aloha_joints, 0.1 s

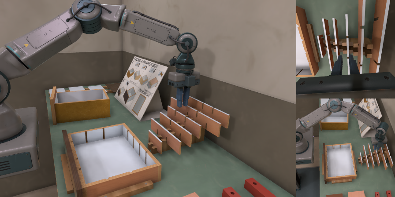R joints -13 55 -47 70 39 72 54, 677 -125 1018, -1 0 -100, 100 4 -1, 16. Torso joints 576. Base. Camera 221 -760 1297, 42 85 -32, 90 -44 1
[-0.225, 0.953, -0.826, 1.222, 0.681, 1.249, 0.942, 0.15, 0.576, 0.000, 0.000, 0.000]

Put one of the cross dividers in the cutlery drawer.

[-0.217, 0.986, -0.817, 1.200, 0.700, 1.230, 0.981, 0.15, 0.576, 0.000, 0.000, 0.000]
